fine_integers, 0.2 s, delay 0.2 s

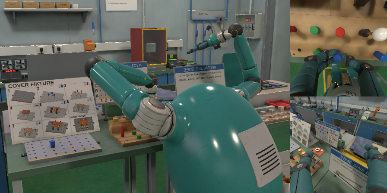R 405 -424 403, 88 21 -42, 28 -96 11, 126, tips 0 -75 146, 12 74 147, -12 74 147. L 370 -51 53, -1 0 -100, -33 -94 0, 11, tips 0 14 145, 12 -13 146, -12 -15 146. Base. Camera -642 956 547, 70 -67 -23, -70 -72 -1
40545,-42398,40290,-25526,-4502,-16616,12610,0,-7488,14559,1151,7364,14673,-1152,7365,14673,36969,-5070,5326,-30966,5288,90,1075,0,1387,14452,1151,-1325,14578,-1152,-1469,14587,0,0,0

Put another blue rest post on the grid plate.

40521,-42391,40303,-25525,-4503,-16619,12610,0,-7487,14560,1151,7360,14675,-1152,7360,14675,39256,-1814,11084,-30970,5285,107,0,0,474,14148,1151,-652,14349,-1151,-726,14389,-7,19,0
